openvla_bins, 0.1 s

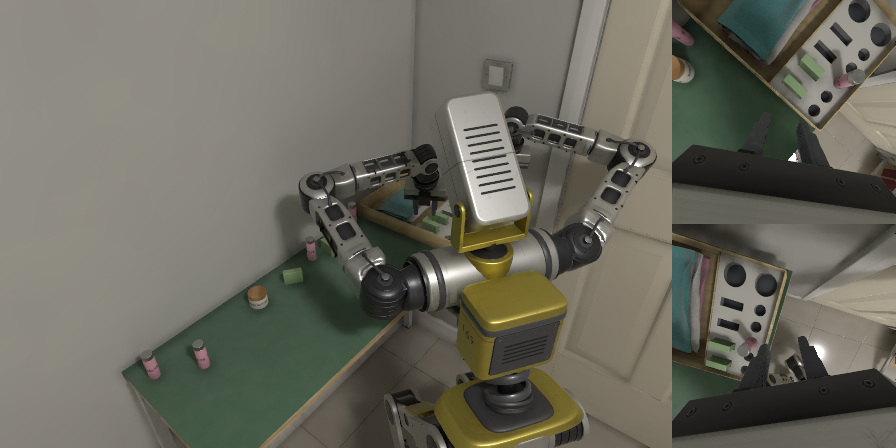R 485 -119 1385, 9 72 69, 98 7 -20, 40. L 254 -39 1353, 14 59 80, 97 7 -22, 38. Base. Camera 886, -6 -83 -56

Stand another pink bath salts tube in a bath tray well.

128 128 128 128 128 128 92 112 133 122 127 120 123 95 128 128 128
